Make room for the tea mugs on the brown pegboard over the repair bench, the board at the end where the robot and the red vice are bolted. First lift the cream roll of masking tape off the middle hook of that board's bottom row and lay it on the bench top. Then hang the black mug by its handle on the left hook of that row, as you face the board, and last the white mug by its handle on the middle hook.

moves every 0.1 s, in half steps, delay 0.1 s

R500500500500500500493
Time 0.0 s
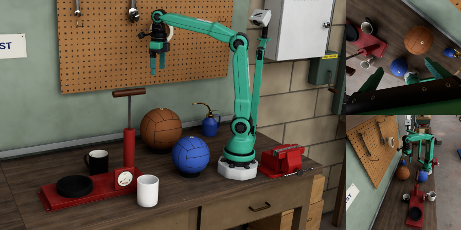C519 R494608699500600500527500596110

R502498507502508507500
R503492517503522517482
R505488530505540530500
R507482539507552539489
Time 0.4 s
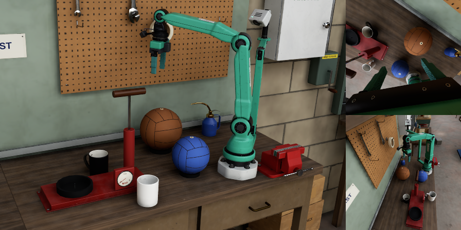C519 R495607701492600502537501593092

R509480546504558545500
R510478551503560549489
R510476551502562551500
R512476552500560552490
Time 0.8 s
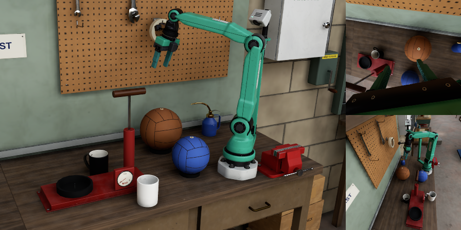C519 R496604709467594512566514574070

R512474552497558552500
R513474553496558554494
R512474555495556555500
R513472556493554557500
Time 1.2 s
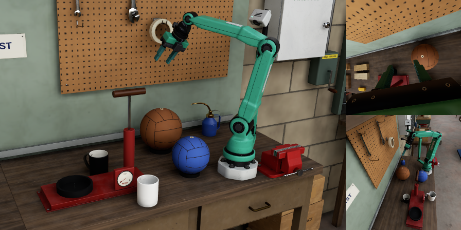C519 R498599718445580526579539548054

R513472556493552560500
R516470556492550561500
R515470558491548563500
R515470558491544565497
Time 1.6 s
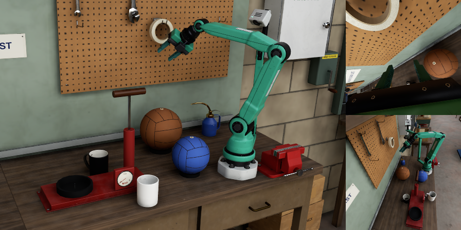C519 R500594728430558542570568522054

R513470559491542565500
R513470562491538568500
R512468563490534570500
R511468565490532573500
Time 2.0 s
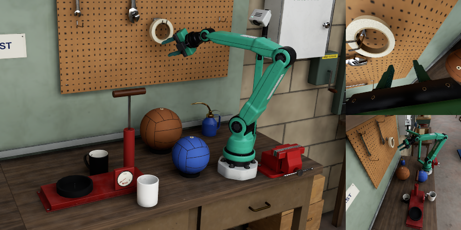C519 R502589738424531556540592503051

R509470558491524565500
R509476549492518555500
R507482534497512538500
R505490518499506521500
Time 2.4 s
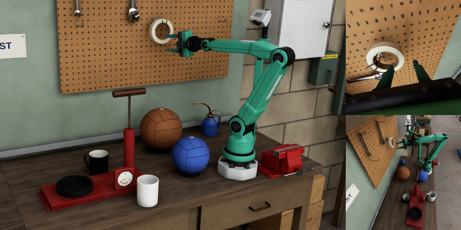C519 R503585747424508565506600495051

hold
hold
hold
R488502510
R475502521
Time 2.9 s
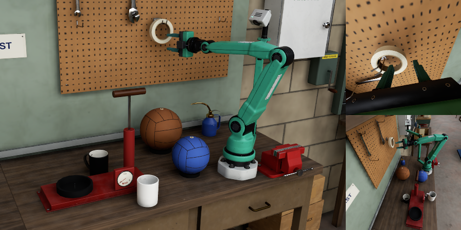C519 R504584748425505566503600495051

R464502529
R461502530
R464502527
R468502525
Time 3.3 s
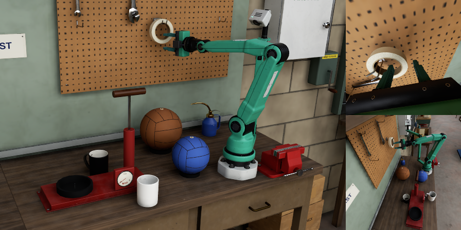C519 R498585752425505565503600495051

R479500516
R489502509500500500500
hold
R500500500500500500460
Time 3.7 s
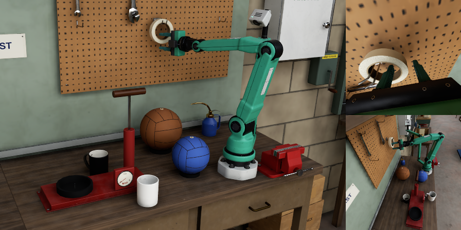C519 R495585755425505565503600495051

R500500500500500500460
R500500500500500500460
R500500500500500500474
hold
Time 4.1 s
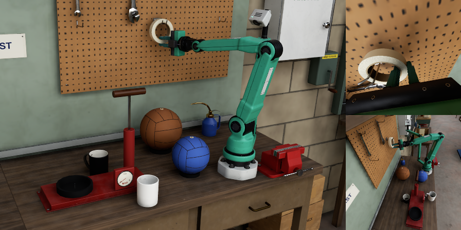C519 R495585755424505565503600495020

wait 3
R500486500
R500474500
R501460499
R503458497
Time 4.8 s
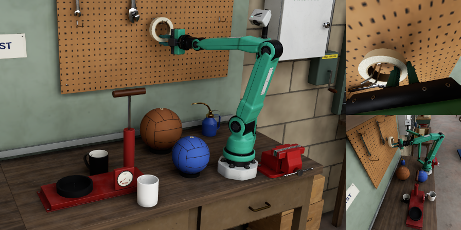C519 R495582755425505565503600495020

R507464487
R512474476500498500500
R523486458500496500500
R531496444500494500500
